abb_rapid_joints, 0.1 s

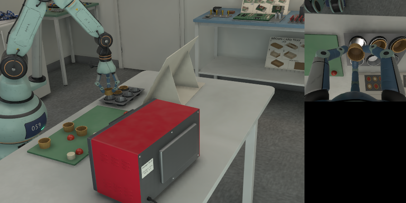R joints -40 15 121 -13 36 -9, 289 259 825, 0 -1 -100, 51 86 0, 42, tips 0 -29 146, 26 15 146, -25 14 145. Torso joints 162. Base. Camera 1295 -1247 1520, -42 82 -40, 90 43 -5
MoveAbsJ [-40.3,15.0,120.8,-12.8,36.4,-9.1], vmax, fine, tool0;
g_MoveTo 41.6;
Set_thumb [0.0,-28.5,145.9];
Set_index [25.7,14.8,145.5];
Set_middle [-24.5,14.2,145.5];
Set_torso [162.0];
Set_base [0.0,0.0,0.0];

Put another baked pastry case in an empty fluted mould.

MoveAbsJ [-40.8,15.4,120.5,-12.3,36.1,-8.9], vmax, fine, tool0;
g_MoveTo 27.0;
Set_thumb [0.0,-24.8,145.0];
Set_index [19.5,11.3,143.3];
Set_middle [-18.9,10.8,143.5];
Set_base [-0.1,0.1,0.0];
